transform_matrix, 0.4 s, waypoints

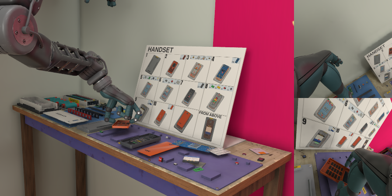R 270 -239 28, 1 0 -100, 69 -72 1, 29, tips 16 17 107, 16 78 108, 6 45 63, -10 43 56. L 340 -21 445, 0 0 -100, -100 0 0, 96, tips 15 12 123, 21 -106 124, 4 -106 125, -13 -107 122. Base. Camera -343 -997 296, 68 71 -18, 73 -69 2
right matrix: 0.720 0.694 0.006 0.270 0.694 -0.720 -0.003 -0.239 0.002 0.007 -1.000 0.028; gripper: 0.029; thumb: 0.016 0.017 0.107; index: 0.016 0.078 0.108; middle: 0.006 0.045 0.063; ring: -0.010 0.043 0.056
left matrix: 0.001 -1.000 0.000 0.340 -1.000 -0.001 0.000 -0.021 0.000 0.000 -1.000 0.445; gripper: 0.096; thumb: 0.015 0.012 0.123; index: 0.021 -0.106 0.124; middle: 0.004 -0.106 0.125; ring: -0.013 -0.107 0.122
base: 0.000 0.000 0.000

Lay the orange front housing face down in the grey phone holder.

right matrix: 0.398 0.917 -0.012 0.267 0.917 -0.398 -0.003 -0.221 -0.008 -0.010 -1.000 0.035; gripper: 0.014; thumb: 0.016 0.022 0.106; index: 0.017 0.072 0.106
left matrix: 0.000 -1.000 0.000 0.340 -1.000 0.000 0.001 -0.021 -0.001 0.000 -1.000 0.445
